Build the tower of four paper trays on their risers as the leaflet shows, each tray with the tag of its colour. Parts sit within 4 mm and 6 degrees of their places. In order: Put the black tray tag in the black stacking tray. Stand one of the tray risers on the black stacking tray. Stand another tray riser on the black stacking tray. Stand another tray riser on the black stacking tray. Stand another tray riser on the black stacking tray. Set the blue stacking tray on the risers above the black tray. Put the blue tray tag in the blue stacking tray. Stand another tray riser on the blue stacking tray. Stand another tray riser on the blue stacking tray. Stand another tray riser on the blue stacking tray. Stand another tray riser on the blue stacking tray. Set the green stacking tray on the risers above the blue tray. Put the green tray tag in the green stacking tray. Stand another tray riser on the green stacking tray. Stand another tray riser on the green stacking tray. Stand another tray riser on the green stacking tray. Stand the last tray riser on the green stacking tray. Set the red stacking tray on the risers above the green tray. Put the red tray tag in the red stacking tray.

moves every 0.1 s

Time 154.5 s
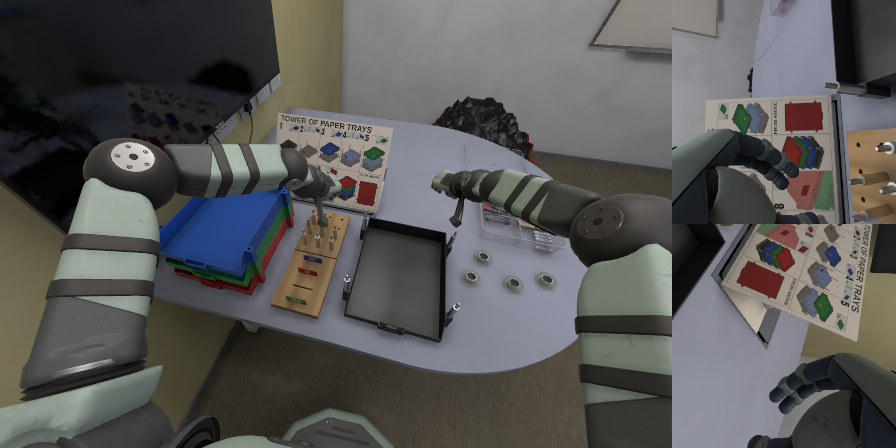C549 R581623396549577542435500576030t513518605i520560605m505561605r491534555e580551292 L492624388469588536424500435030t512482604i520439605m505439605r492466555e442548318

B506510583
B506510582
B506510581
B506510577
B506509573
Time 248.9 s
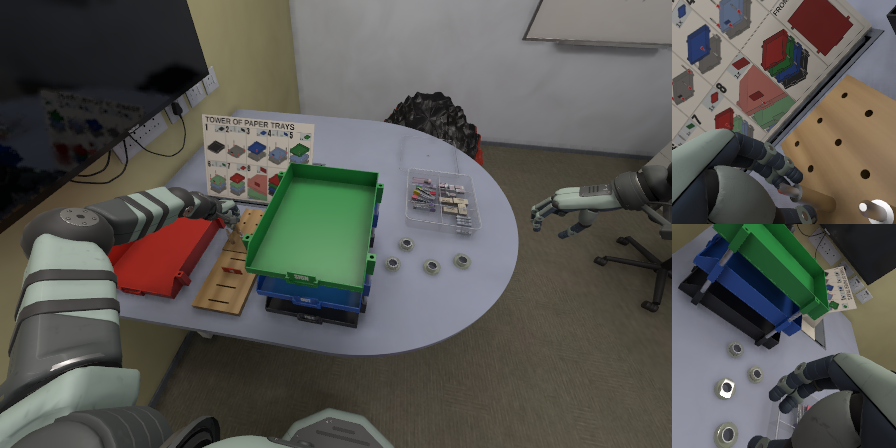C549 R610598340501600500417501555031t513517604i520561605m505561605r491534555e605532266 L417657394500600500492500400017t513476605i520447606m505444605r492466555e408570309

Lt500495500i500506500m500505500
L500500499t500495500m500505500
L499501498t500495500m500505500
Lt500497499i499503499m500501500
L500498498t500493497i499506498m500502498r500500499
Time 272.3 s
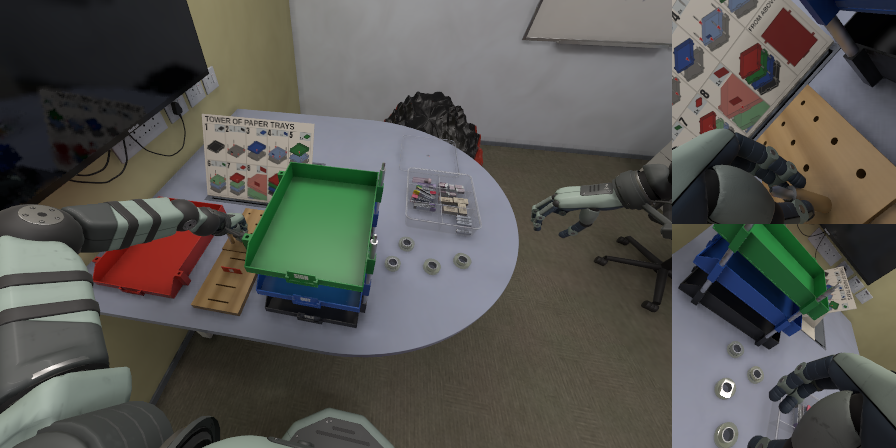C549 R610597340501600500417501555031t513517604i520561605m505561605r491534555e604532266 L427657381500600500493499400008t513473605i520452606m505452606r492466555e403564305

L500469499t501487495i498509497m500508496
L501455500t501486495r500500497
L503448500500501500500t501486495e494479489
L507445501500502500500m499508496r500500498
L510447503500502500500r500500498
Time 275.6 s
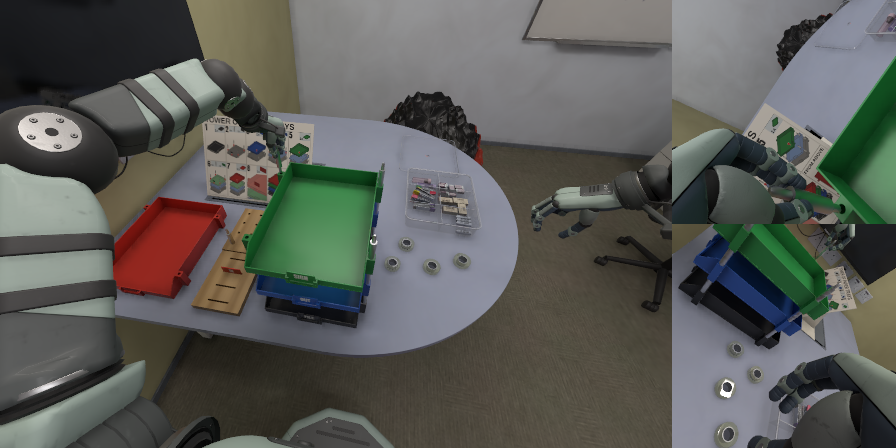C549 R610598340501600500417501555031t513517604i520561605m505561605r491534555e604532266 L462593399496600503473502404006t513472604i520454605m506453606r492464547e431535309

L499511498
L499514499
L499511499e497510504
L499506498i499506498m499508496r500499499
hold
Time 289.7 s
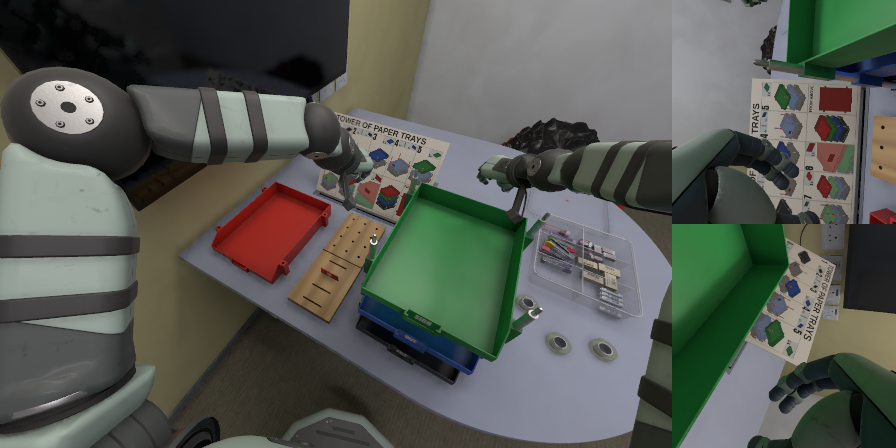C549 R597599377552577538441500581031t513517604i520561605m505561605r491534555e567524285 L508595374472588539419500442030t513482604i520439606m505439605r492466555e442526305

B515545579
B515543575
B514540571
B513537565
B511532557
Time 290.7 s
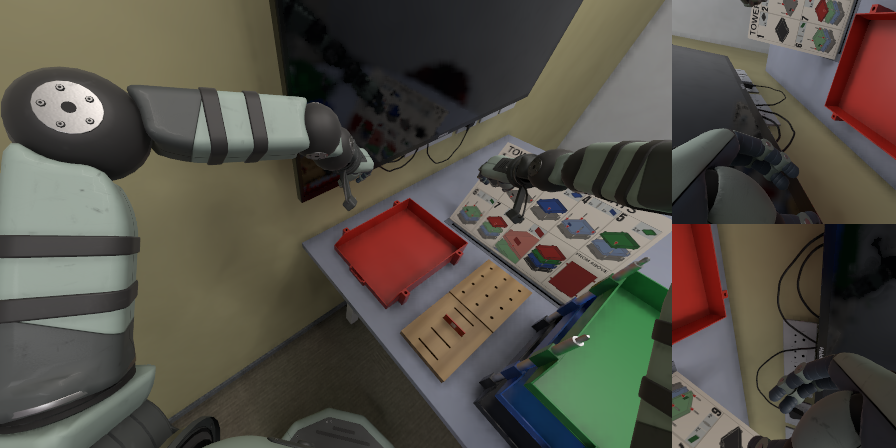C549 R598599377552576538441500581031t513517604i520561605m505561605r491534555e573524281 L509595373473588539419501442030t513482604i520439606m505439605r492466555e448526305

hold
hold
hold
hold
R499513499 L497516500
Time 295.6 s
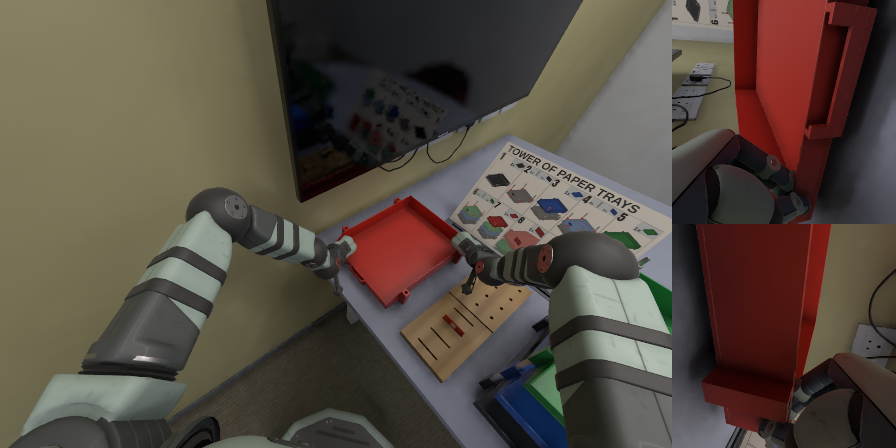C549 R600658376552569550442485580000t512532604i520541605m505542605r491534552e579568297 L504665374472579554419511442000t513468604i521459605m505458605r492466551e455571321

R501458491501497499500r500500498 L500459481501497500500t504472486i494514493m498514492r500500498
R501456485500495499500r500500498e505462491 L501458470500495500500t504474487m498513492r500500498
R501454484500494500500 L502457466500494500500t504472486m498514491r500500498
R502454486500494500500t506533480m497482488r500501498 L503456466500494501500t503474487r500499498
R501452489500494500500 L504454468500494501500t504470484i493515493m497515490
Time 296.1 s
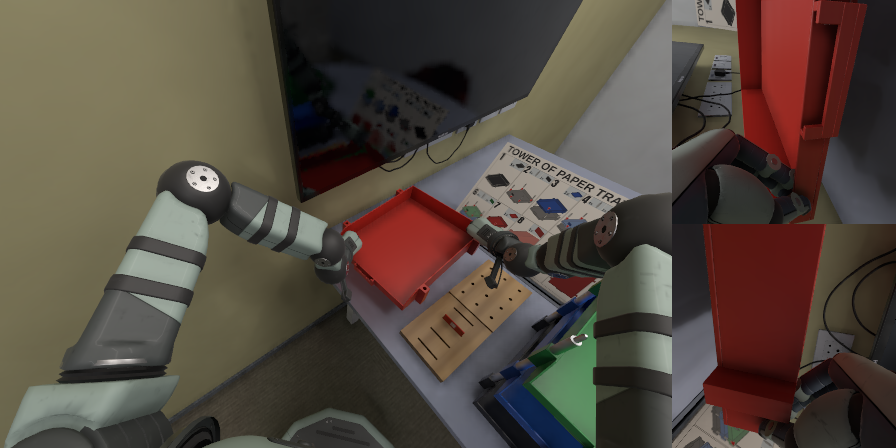C549 R601636370548568555435485575000t512532604i521540605m506542605r491535549e581548293 L505643359467579551424511435000t513468604i522460605m505458606r492465548e452558321

R501451492500493500500 L504453470500494501500t505467481i492516491m498517488
R499451494500493500500i492482490r500501498 L503452472500493500500t505464478i492518490m498519487r500499499e525465487
R499451495500494500500 L503451474500493501500t506464478e531450477
R499450497500494500500 L504451476500493501500e531443467
R498450498500493500500 L504451477500493501500e525443460
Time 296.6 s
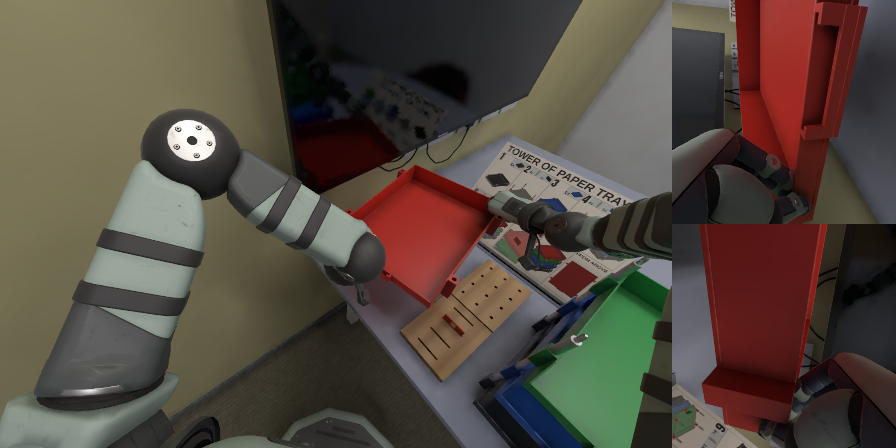C549 R601610368541569560427485567000t512532604i521540605m506542605r491536547e580531284 L507617346462579547432511427000t512468604i520460605m505458605r492464547e464537311

R497450500500493500500 L503451479500493501500e519446454
R497450501500494500500 L503451480500494501500e513450450
R497450502500494500500 L504451482500494500500e508457449
R497450503501494500500 L504451483500494500500e501468457
R497455503501495500500 L504455485499494500500e496479469
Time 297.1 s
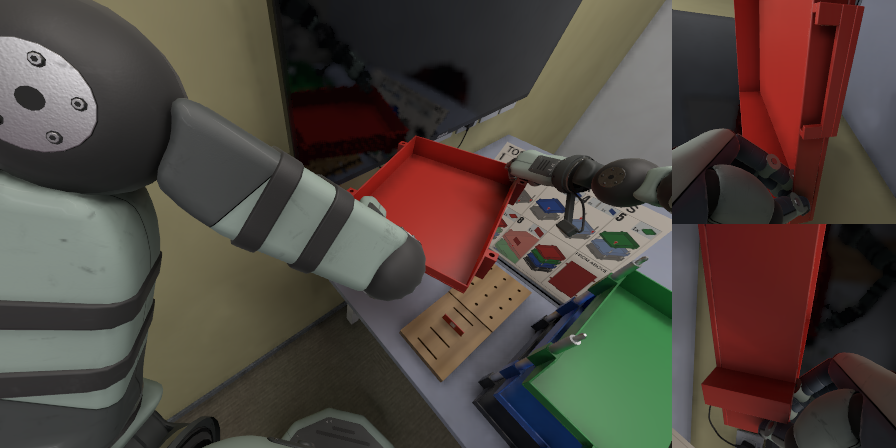C549 R600585370534568565420485558000t513532604i521540605m506542605r491536547e579521276 L509592337456579543441511420000t512468604i520459605m505458605r492464547e469512287

R497462503500495499500 L503462488499495500500e495487479
R497472502 L502472492500497500500
R497481501500498500500 L501482495500498501500
R498490500 L500491497
Rt508533480i492482490m497480487 L499496498
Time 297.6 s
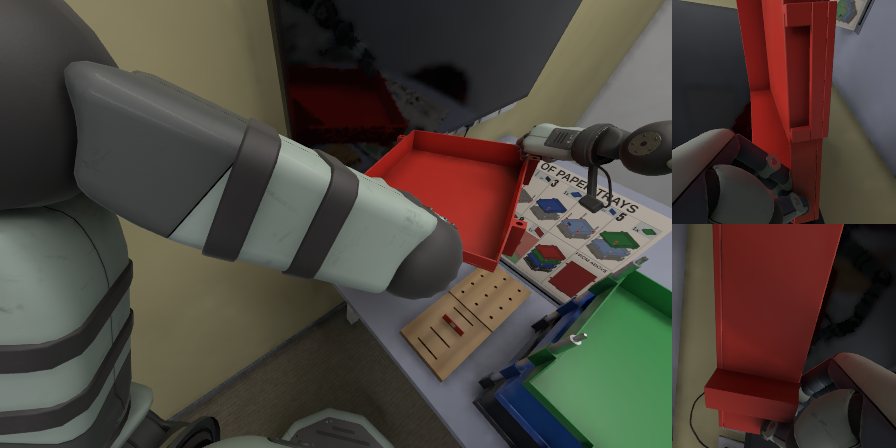C549 R599574371531569566417486554000t511532603i521540605m506543606r491536547e579518272 L510582334454579540445510417000t512468604i520460605m505458606r492464547e467508279

hold
hold
hold
Ri492481489m497480485
R498498498 L498500498
hold
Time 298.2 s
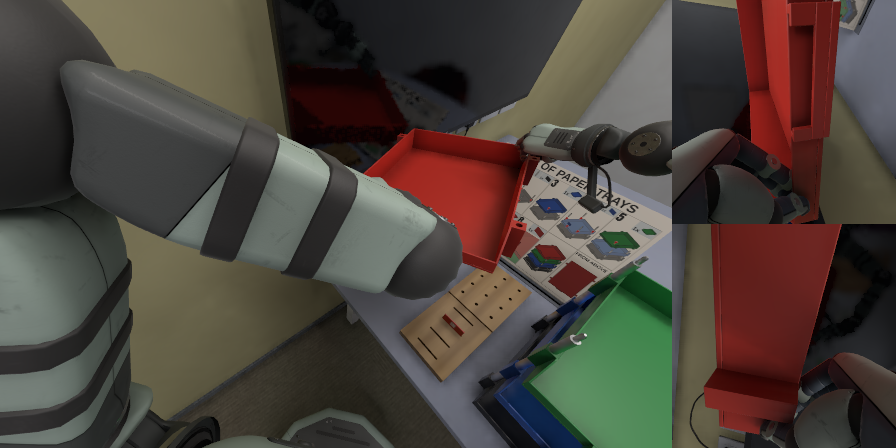C549 R599574371531569566417485554000t511532603i520540605m506543606r491536547e579518272 L510581334454579540445510417000t512468604i520460605m505458606r492464547e467507279

L498500499
L498499499
hold
hold
R501496495504500501500t509533480 L500497496504500501500
R504494492507500502500 L503496493507500502500
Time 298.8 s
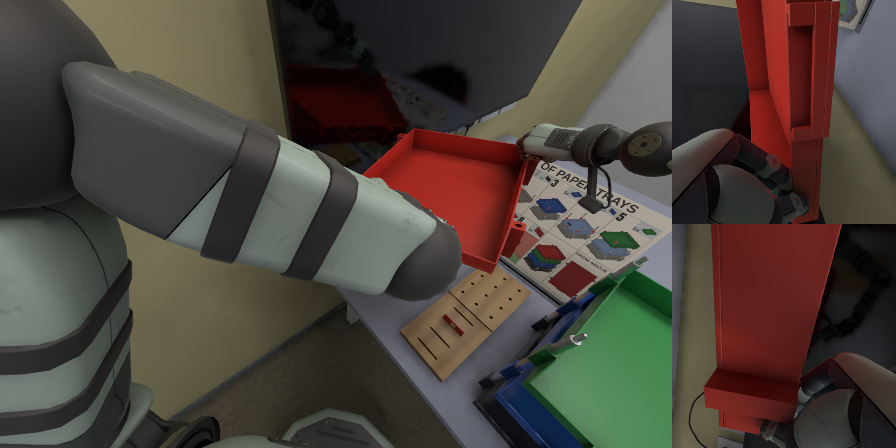C549 R599574371531568566417485554000t511532603i520540605m506543606r491536547e579518271 L510582334454579540445510417000t512468604i520460605m505458606r492464547e468507278

R506494490509500503500 L505495491509500503500
R506494490509500503500 L505495492508499503500
R505495492506500502500 L504496494506500502500
R502496495504500502500 L501497497504500502500
Rm497479484 L498498498503500501500
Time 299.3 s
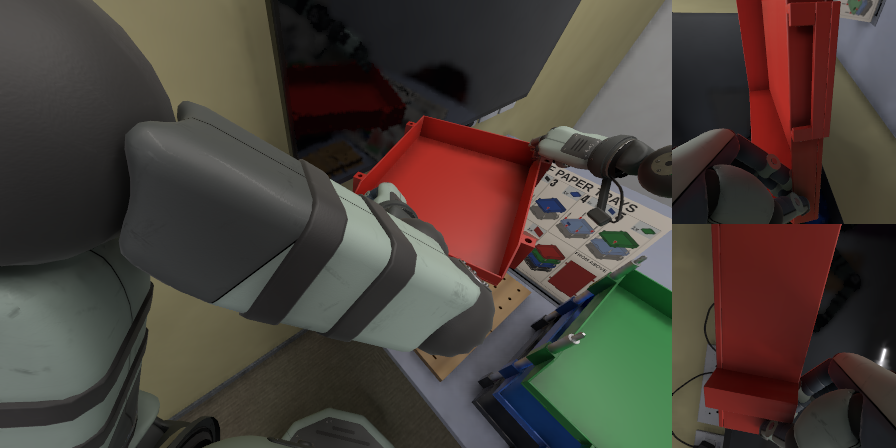C549 R602572367527560575418474551000t512532603i520540605m506543606r491536547e584518268 L513579332450570551444518419000t512468604i520460605m505458606r492464547e475508273

Lt507464478i493517491m498519486
hold
hold
Rt510534480
hold
B498497497
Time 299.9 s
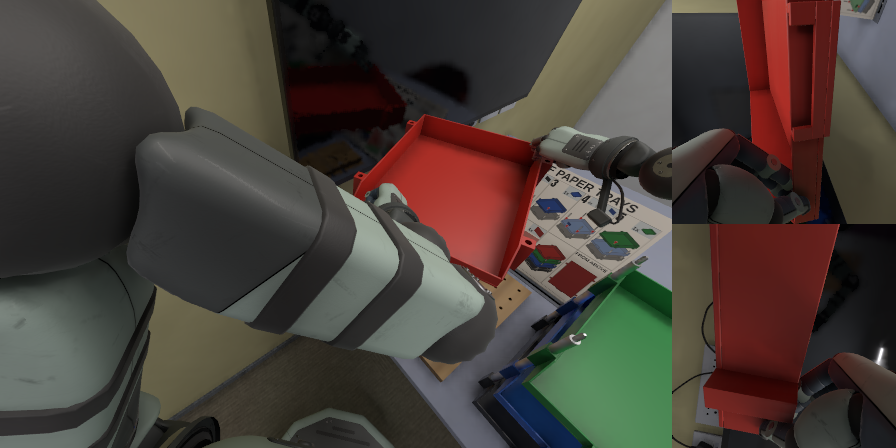C549 R602572367527560575418473551000t512532603i520540605m506542606r491536547e584518268 L513579332450570551444519419000t513468604i521460605m505458605r492464547e476508272

B493491491
B485481481
B477471471
B470462462
B464456455
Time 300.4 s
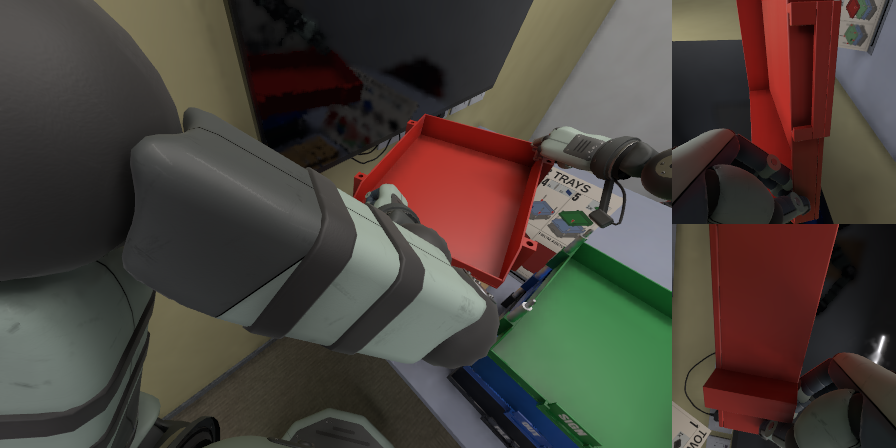C549 R603571366527560575418474551000t512532604i520540605m506542606r491536547e586517266 L513579331450570551444519419000t513468604i521460605m505458605r492464547e477507270

B460452451
B459450449
B459450449
Rt510534479m497478483 B460453450
B463456454
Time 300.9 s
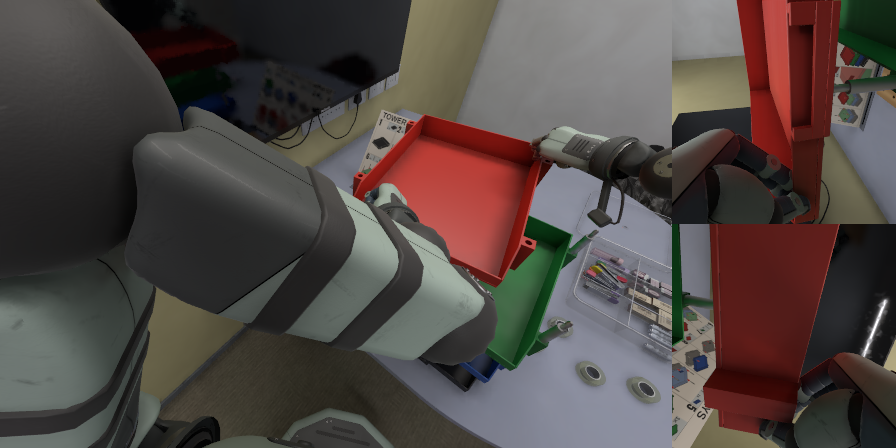C549 R602572367527560575418473551000t512532604i520540605m506542606r491536547e586517264 L513579331450569551444519419000t513468604i521460605m505458605r492464547e478508270

B469462460
B475469469
B483478478
B491488488
hold
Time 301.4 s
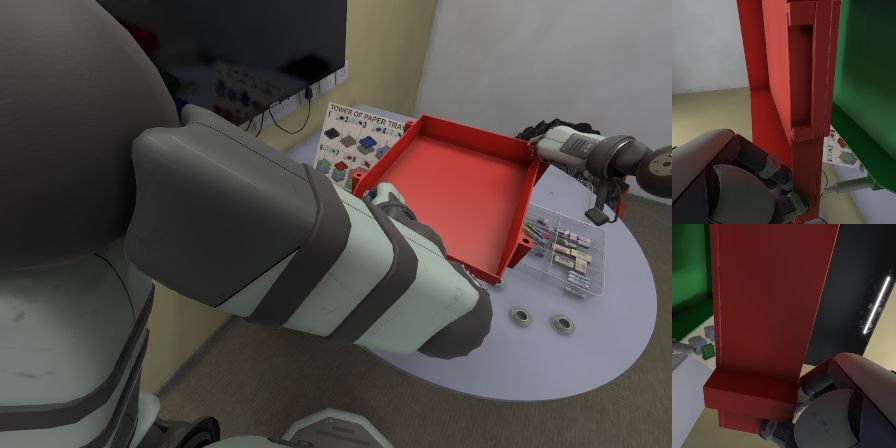C548 R601572368527560575418473551000t512532604i520540605m506542606r491536547e582518270 L512579333450569552444519419000t513468604i521460605m505458605r492464547e474508274

hold
hold
L501498497500500500500
L503498495
hold
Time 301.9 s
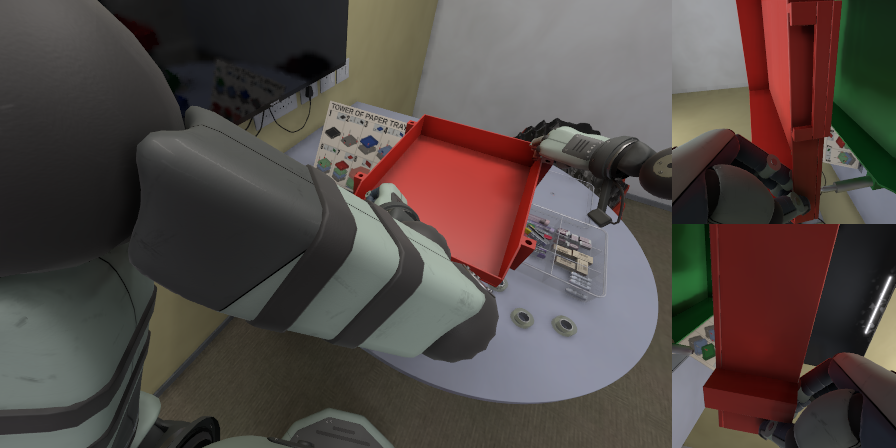C549 R603572367527560575418473551000t512532604i520540605m506542606r491536547e585518268 L513579331450570551444519419000t513468604i521460605m505458605r492464547e476508272

Rt511534479m497478482
Lt507464478m498520486
hold
hold
R489504506 L489503506500500500500
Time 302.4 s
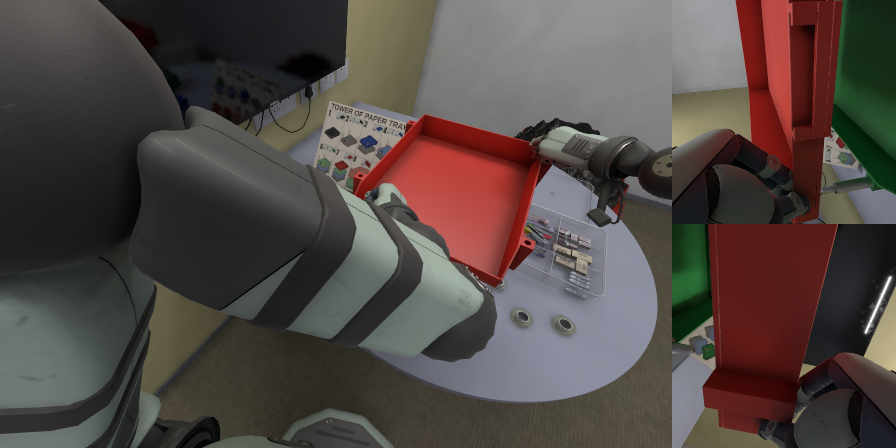C549 R602572367527560575418473551000t512532604i520540605m505542605r491536547e584518268 L513579332450570551444519419000t513468604i521460605m505458605r492464547e476508272

R480510513499501501500 L479508514499500500500
R479514514 L478512515
R485512509 L485511510
R494507502 L494506502
L499501497
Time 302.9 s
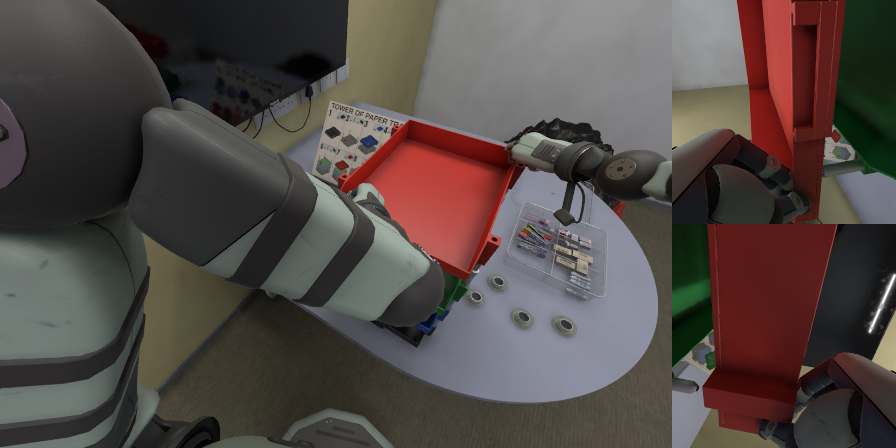C549 R596578372527561574419474552000t512532604i520540605m505542605r491536547e581520272 L506585337450571550444518419000t513468604i521460605m505458605r492464547e473509277

R500498496
hold
L498499500500500500500
hold
R498499500t512534479m497477481
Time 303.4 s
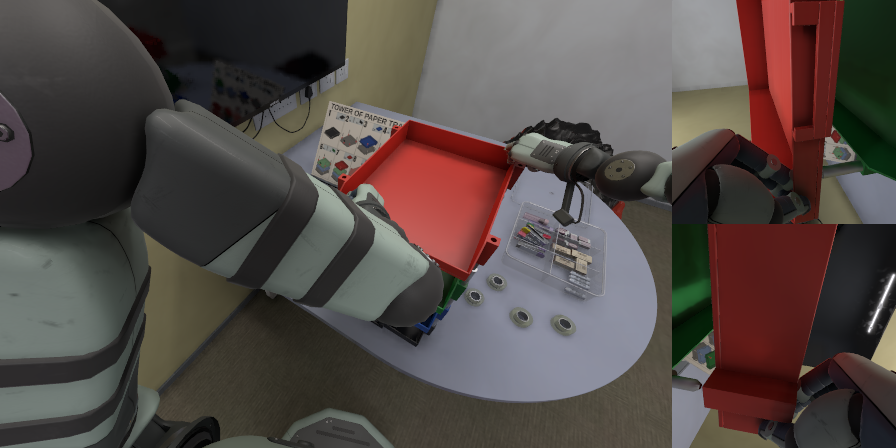C549 R595578372527561574419473552000t512532604i520540605m505542605r491536547e581520273 L506585337450570550444518419000t513468604i521460605m505458605r492464547e472509278

R498499500
hold
hold
hold
R498499498 L498500499
R499501497 L499502499500501500500t507464477i493517491m498520485
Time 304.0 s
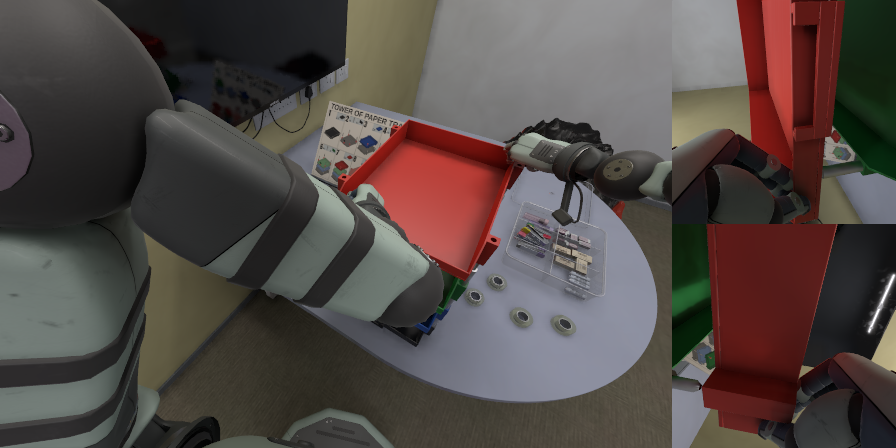C549 R595578373527561574419473552000t513532604i520540605m505542605r491536547e581520273 L506585337450570550444518419000t513468604i521460605m505458605r492464547e472509278

R499503497500501499500 L499505498
R499505498 L499506498
R498507499 L499507499
R498508499 L499508499
R498508498 L499509499
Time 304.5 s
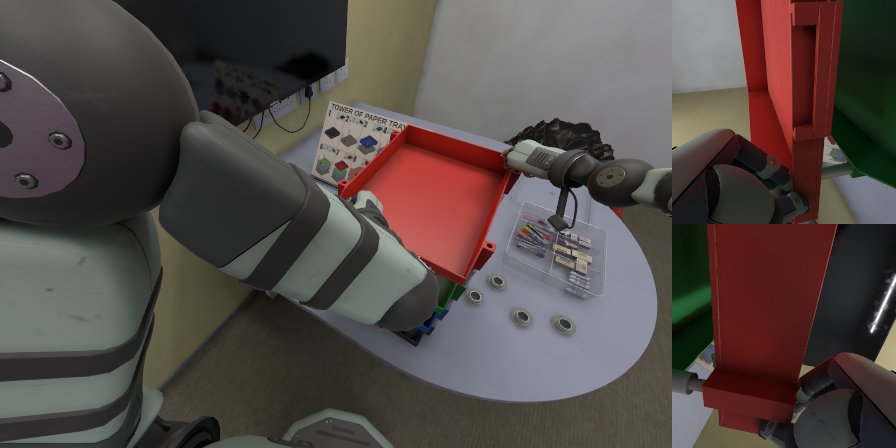C549 R595582372528561574419474552000t513532604i520540605m505542605r491536547e581521275 L506589337450570551443517420000t513468604i520459605m505458605r492464547e474510279

R498507498 L499508498
R498504498 L499505498
hold
hold
R498499499
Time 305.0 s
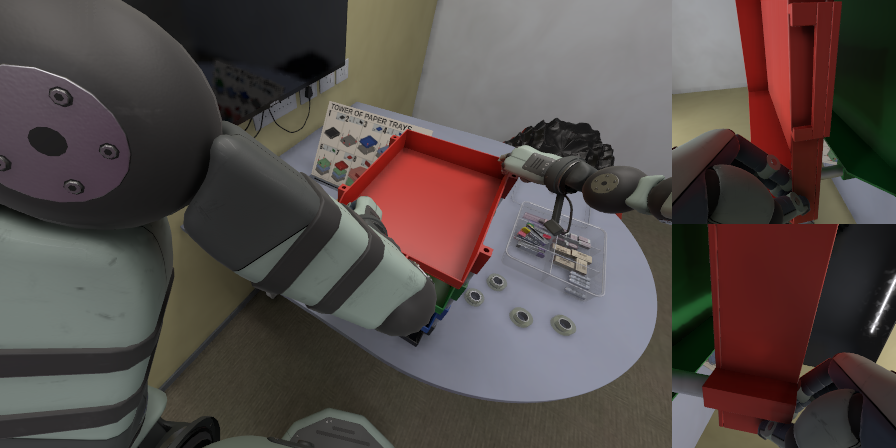C549 R595584372528561574419474552000t513532604i520540605m505542605r491536547e581522275 L506591337450570551443518420000t513468604i520459605m505458605r492464547e476511280

Rt509527487i494486493m498482487 L498500499t505472486i495513494m498516489
R498499499500500500500t503510497i498495498m499493496 Lt502490497i499504499m499506497
Rt500499500i499500500m500501500 L498499499t500501500i499500500m499500500
R499498499i500501500 Li499499500m500499500
Rt501500499i500501500 L498498499t500500499
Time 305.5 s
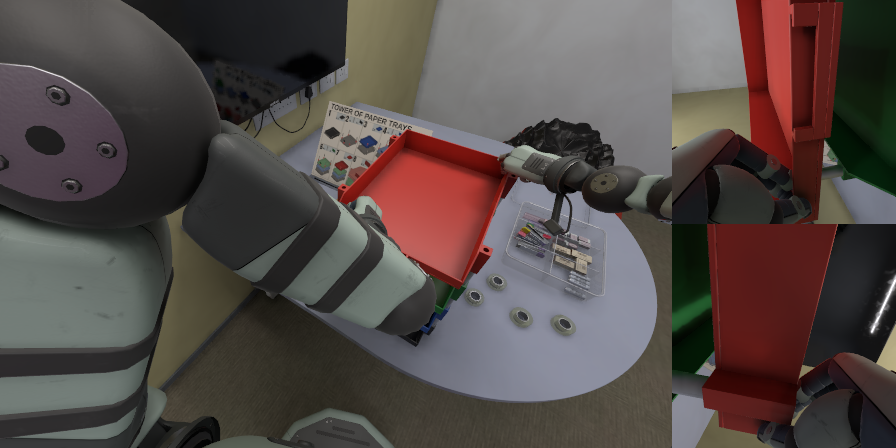C549 R595584372528561574419474552000t511529604i520541605m505544606r491536547e581522276 L506591337450570551443518420000t512470604i520458605m504457606r492464547e476511280

Rt501500499i500501500m500500499 L498499499t500500499i500499500m500499499
Rt501498500i500504501m500503500 Lt500502499i501494501m500497499
Rt501495500i500510500m500509500r500499502 Lt500505500i500490500m500492500r500501502
R499496499t501490500i500519499m500512500r500499504 L499496499t500509500i500483498m500490500r500501504
R499487498t501489501i500518499m500512500r500499504 L499482499t500509501i500484499m500489500r500501504
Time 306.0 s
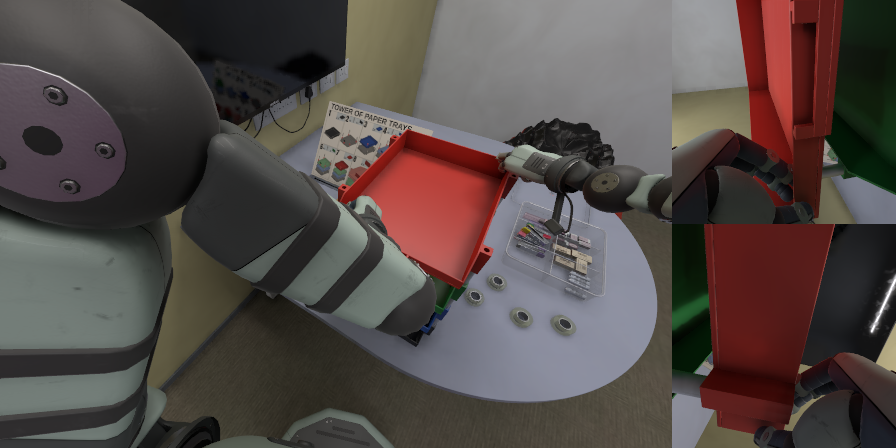C549 R595584372528561574419474552009t512526604i520545606m505549605r491535548e581522275 L505591337450570551443518420008t512474604i520454606m505451605r492465548e476511280

R499478497499500501500t500491501m500510500r500499505 L497467502499500499500t500505501i500491500r500501505
R499476492496501502500t500496500m500506500r500499504 L491460511496500496500t500501500r500501504
R500481487494503503500t500499500r500499504 L484463523493501494500r500501504e449493512
R501487483492504505500t500502500r500500502 L477478536489501491500r500500502e445504525
R503492480491504506500 L473497546486501489500
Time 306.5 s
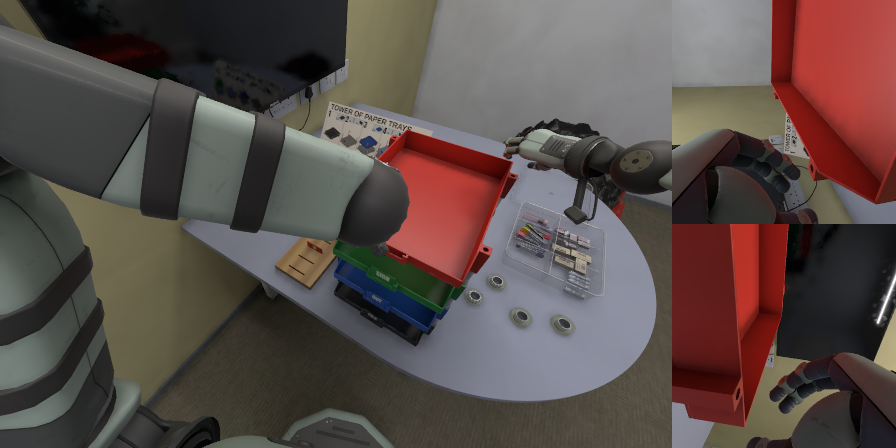C549 R596575368527568568422474557032t513517604i520561605m505561605r491533555e579516270 L500575347456579543444514418024t512479604i520442605m505442605r492466555e454507283

R504495478489504507500 L471511550485501488500
R505496476488505507500 L472520547486501489500
R505496474488505507500 L475528541488501490500
R505496474489505507500 L478535535490500491500
R505496475489505507500 L481542529491500493500
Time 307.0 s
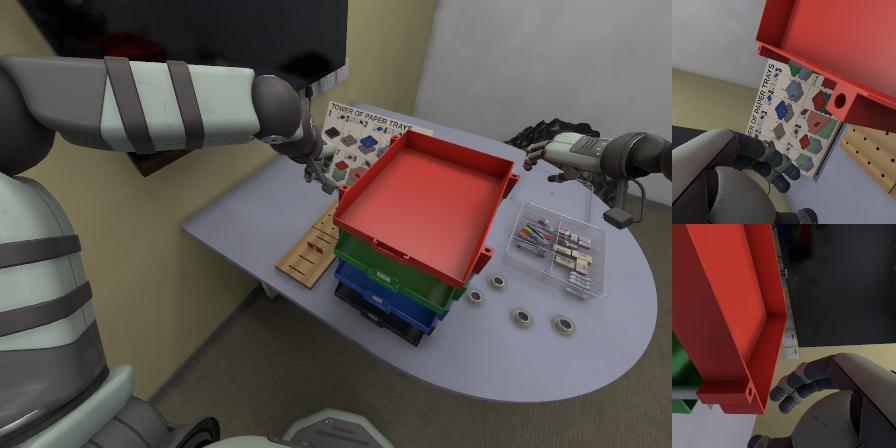C549 R599573354523583550430478568030t513518605i520561605m505561605r491534555e578511261 L488588369474594522445504416024t512479604i520442605m505442605r492466555e435520298

R505497475488505507500 L485547524493501494500
R505497475488505507500 L489551518495501495500e491533524
R505497475488505507500 L492553513496500496500e495533523
R505496475488505507500 L494554508e499532521
R506496475488505507500 L497555504499500499500
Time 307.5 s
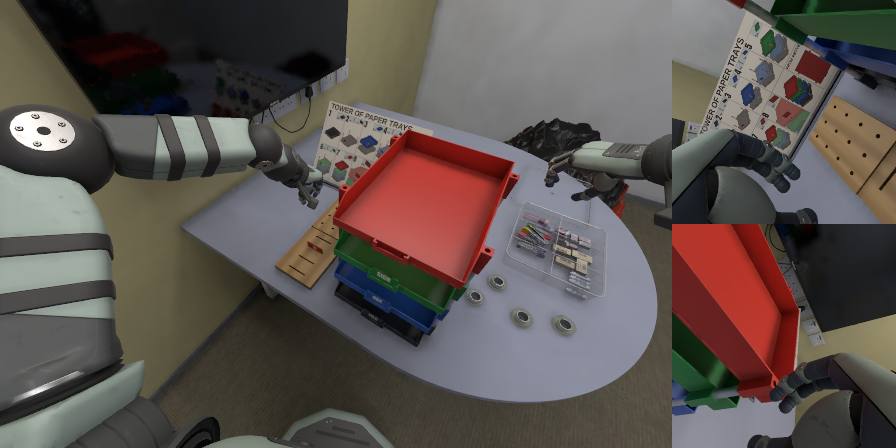C549 R602572341515595529440486578030t513518605i520561605m505561605r491534555e579508254 L482615378481597512445500417024t512479604i520442605m505442605r492466555e431536310

R506497475488505507500 L499556501
R505497476489505507500 L500556500
R504498478490504506500 L500555499
R504498480491503506500 L499554499
R503498483492503505500 L499548500
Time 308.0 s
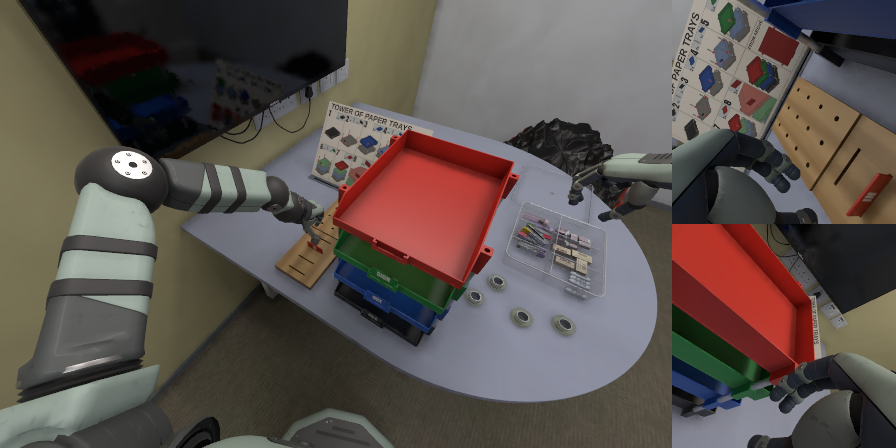C549 R604571329505599509447495585030t513518605i520561605m505561605r491534555e582507249 L482645379481598512445499417024t512479604i520442605m505442605r492466555e434552318

R503499486493503504500 L499540500e506530508
R502499489495502503500 L500527499
R501499492497502502500 L499517499
R500499495498501501500 L500507499
hold
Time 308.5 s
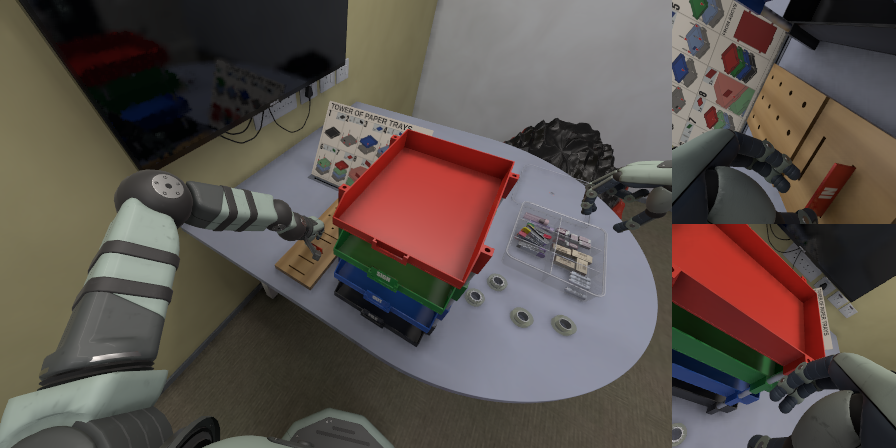C549 R606571324500600500451500587030t513518605i520561605m505561605r491534555e583507247 L482659379481598512445500417024t512479604i520442605m505442605r492466555e436562320

L500499499
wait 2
L499499499
R500499498
R500499497 L500498500
hold
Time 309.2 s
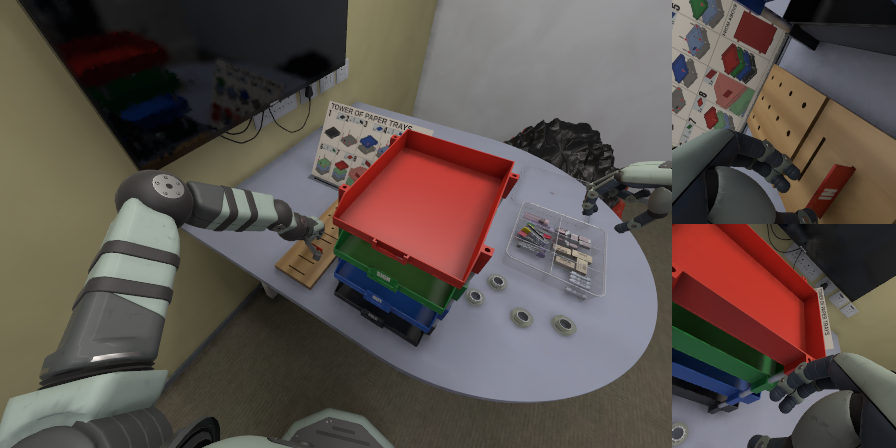C549 R606571323500600500451500587030t513518605i520561605m505561605r491534555e584507247 L482659379482598512445500417024t512479604i520442605m505442605r492466555e437562320

L500499499
hold
hold
L501504498t500498500i500504500m500503500
L502509497500499499500t500496500i500506500m500505500
R500500499 L501511498i500506500
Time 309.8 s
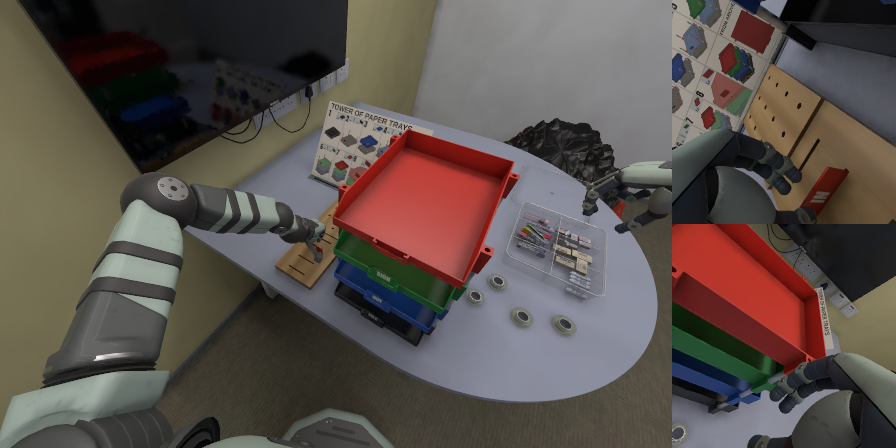C549 R606571323500600500451500587030t513518605i520561605m505561605r491534555e583507247 L483661378482598512445500416018t512477604i520446606m505446605r492466555e437563321

L500510499500500500500t500497501i500506500m500505500
L500508499t500497501i500506500m500505500
L500507499t500496500i500506500m500505500
L499504499t500494500i500506500m500505500
Lt500494500i500506500m500505500
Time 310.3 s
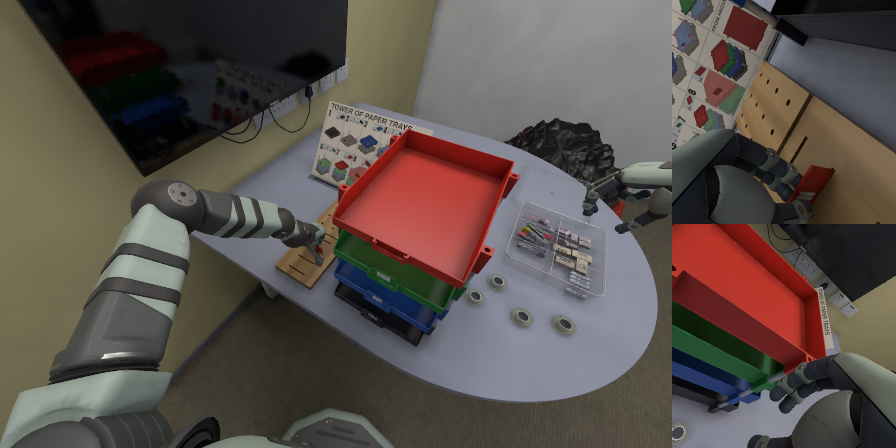C549 R606571323500600500451500587030t513518605i520561605m505561605r491534555e584507247 L483665378482598512445500417005t512471605i520454606m505453605r492466555e439566321

L499501499t500495500m500505500
Lt500494500m500505500
L499501499t500496499i499504499m500501500
L499498499t501491497i498506498m500502498r500500499
L499485499t502486494i497508497m500504496r500500497
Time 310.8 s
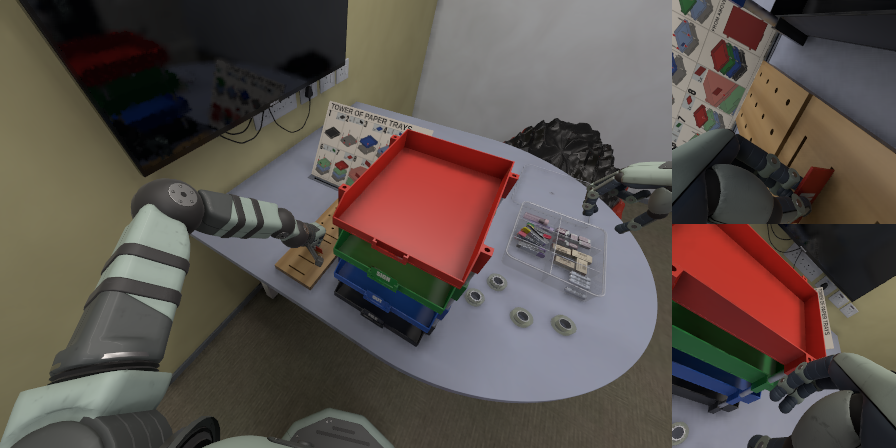C549 R606571323500600500451500587030t513518605i520561605m505561605r491534555e584507247 L483665378482598512445500417000t512468605i520457606m505456605r492466555e439566321

L499468499t502485493i497508496m500505496
L499452499t502484494i497510496m500507497e489470493
L499444498r500500498e489467491
L500442498t502486495r500500498e491466489
L500442499t502485495r500500498
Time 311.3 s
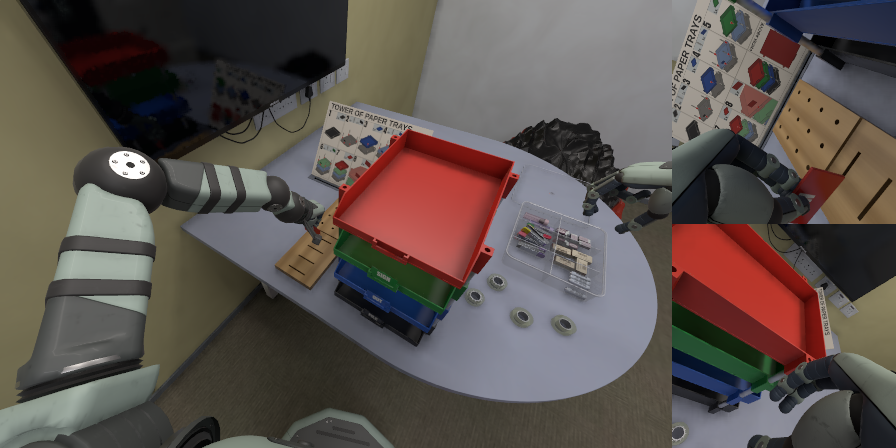C549 R606571323500600500451500587030t513518605i520561605m505561605r491534555e584507247 L483641378482598512445500417000t512468604i519458606m506456605r492466551e434551317

L499443499
L499443499i499509497r500500498
L501443498
L501442497
L502443494t503484494i498506498r500499499e499476485
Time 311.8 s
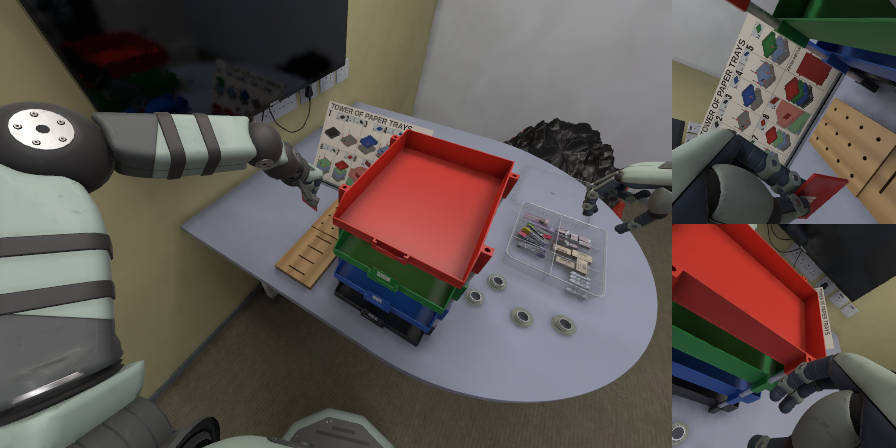C549 R606571323500600500451500587030t513518605i520561605m505561605r491534555e584507248 L483608378482598512445500416000t512468605i521460605m506456605r492466549e431534308

L504444492501500500500
L507445489501500501500
L510446484501501501500i497505498m498508496r500499499
L515449478502501502500
L518454473503500502500
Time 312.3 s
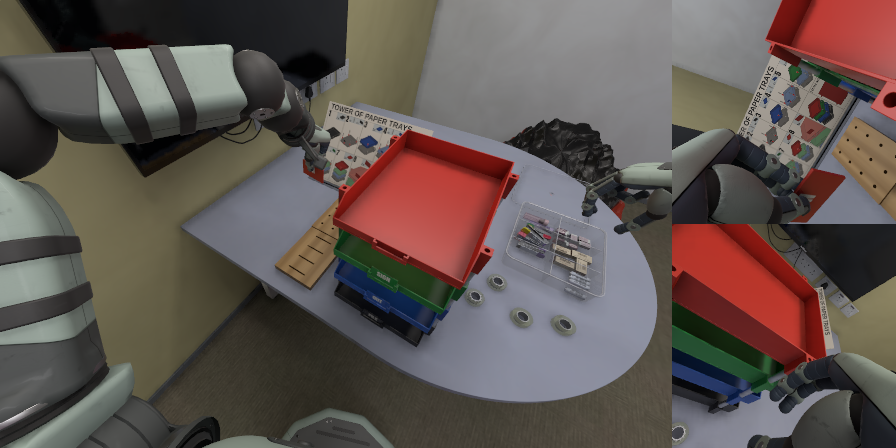C549 R606571323500600500451500587030t513518605i520561605m505561605r491534555e584507248 L489581370480597515445501417000t512468605i520458606m505456605r492464547e433521298

L523462466503500502500
L527470461503501502500t503484494i498508497m500507496r500499499
L531482457504501503500e520485483
L532491455504500503500e523487485
L533500454504500503500
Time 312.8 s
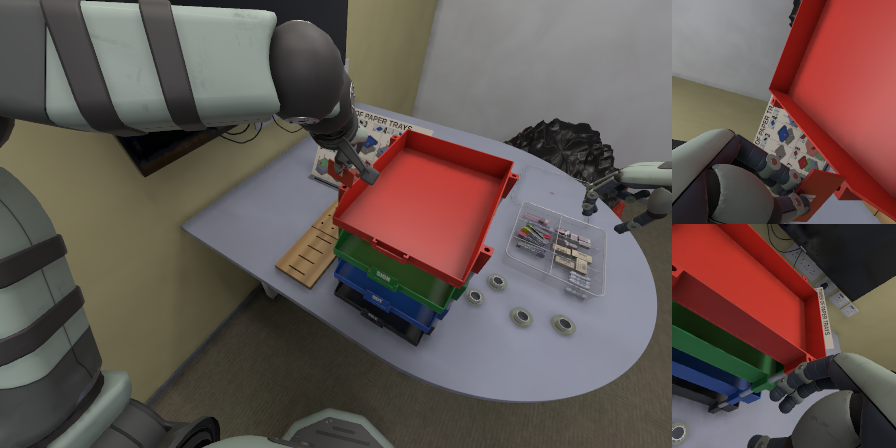C549 R606571324500600500451500587030t513518605i520561605m505561605r491534555e584507248 L505569349476595522444505417000t512468605i521458605m506456605r492463546e442511288

L533507453504501503500
L532513454504501503500
L530516456503501503500
L526516462503501502500
L521515469503500502500
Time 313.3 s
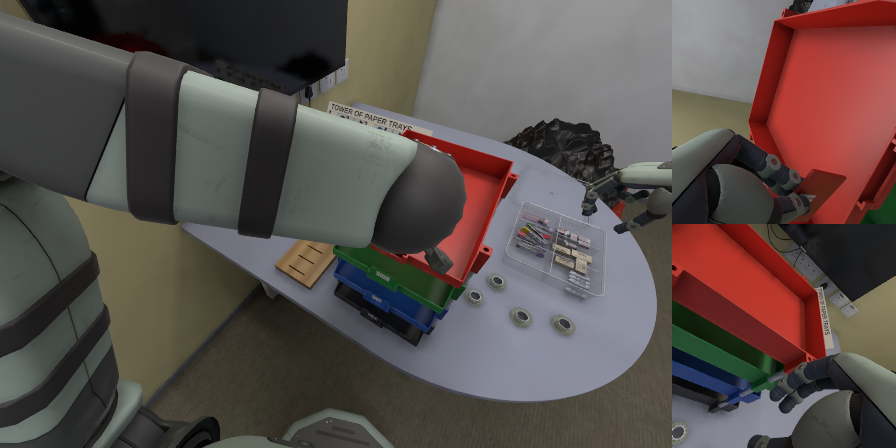C549 R606571324500600500451500587030t513518605i520561605m505561605r491534555e583507248 L521576328471591529442508419000t512468605i521458605m506456605r492463546e459506279

L514511478
L508507486
L503503493500500500500
Lt504484494
hold
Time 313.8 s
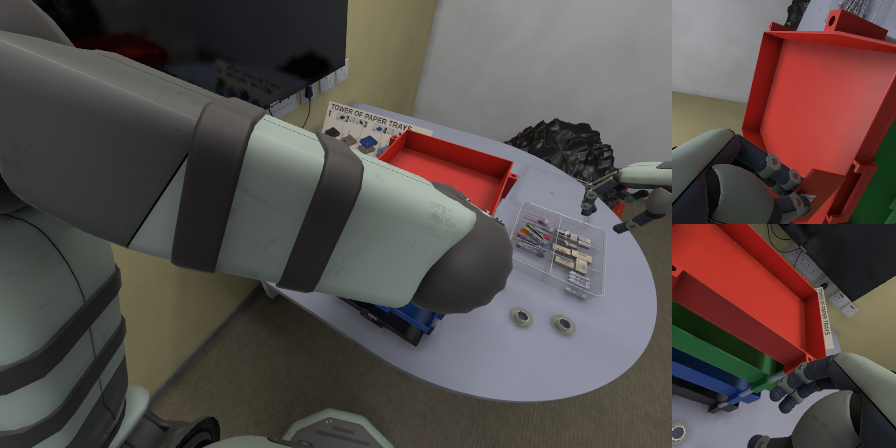C549 R606571324500600500451500587030t513518605i520561605m505561605r491534555e583507248 L524579323470591530443508418000t513468605i521458605m506456605r492463546e466506276

hold
L499500499501493500500
L499500499502487500500
L500502498502490500500
L500503498
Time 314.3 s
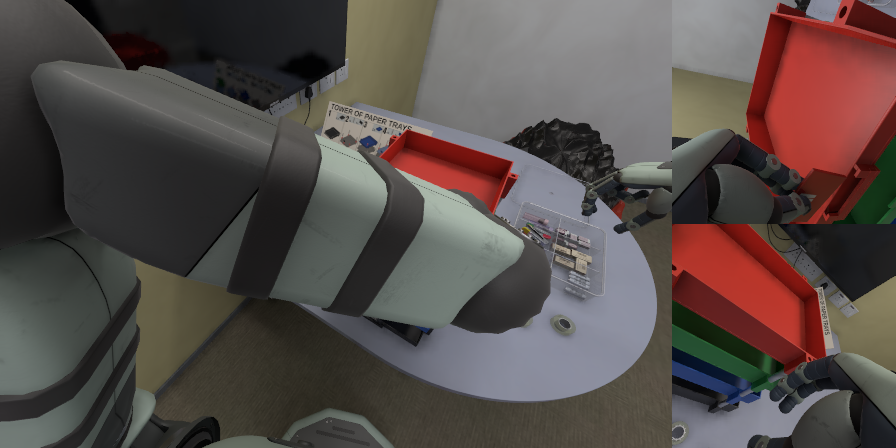C549 R606571324500600500451500587030t513518605i520561605m505561605r491534555e583507248 L524580323467590528453510412000t513468605i521458605m506456605r492463546e471507274

L498505499
L497506500
L499505501
L502502501
L504501499499500499500
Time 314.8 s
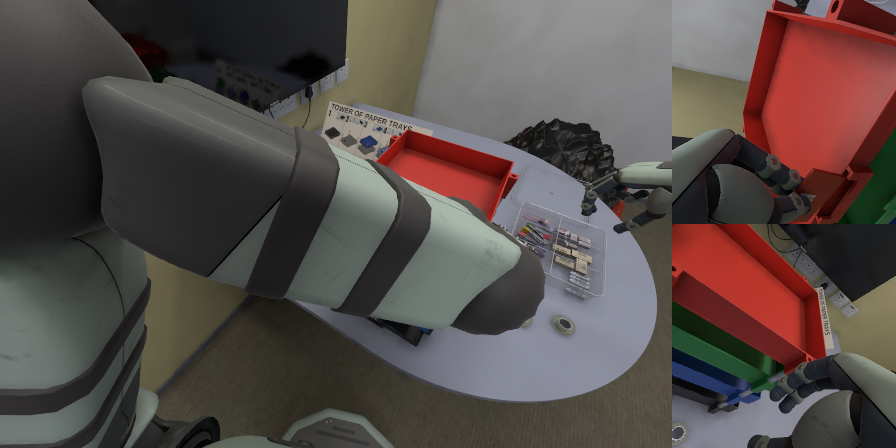C549 R606571324500600500451500587030t513518605i520561605m505561605r491534555e583507248 L525582323467590528453510412000t513468605i521458605m506456605r492463546e473508275

L504501497498500498500
L500503498496500494500
L495505500494500490500e480502520
L492508502493500489500
L492509502493500490500
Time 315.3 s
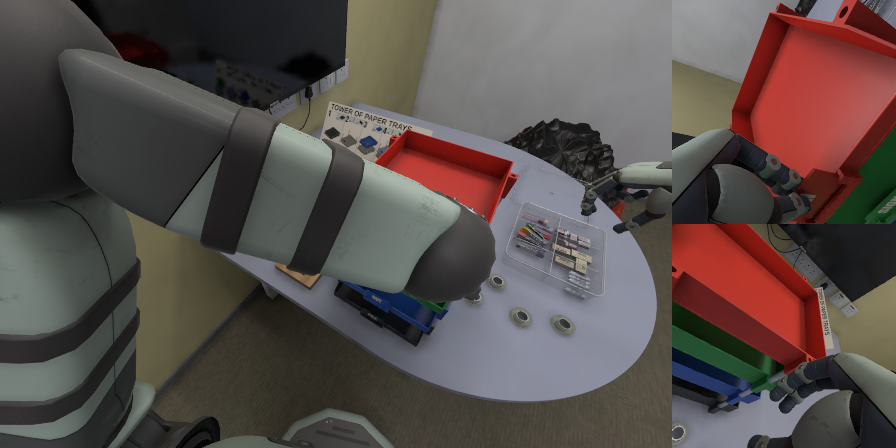C549 R606571324500600500451500587030t513518605i520561605m505561605r491534555e583507248 L525585323480596519454508411000t513468605i521458605m506456605r492463546e467509281

L495506500496500494500
hold
hold
hold
Lt503487495i498505498m499506497
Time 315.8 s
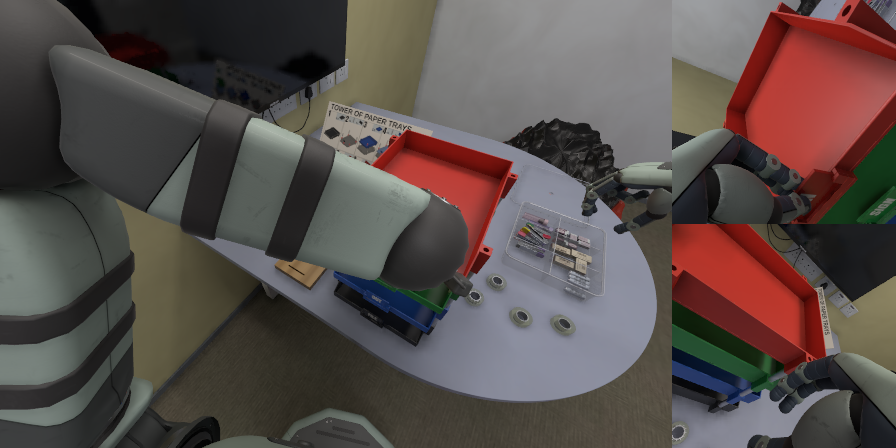C549 R606571324500600500451500587030t513518605i520561605m505561605r491534555e583507248 L524587323483597517455507411000t513468605i521458605m506456605r492463546e463509284

L498499500t501496499i499502500m500502499
L498498499t500501500i500499500m500499500
L499498499
Lm500499500
L499500499t500501500i500499501m500499500
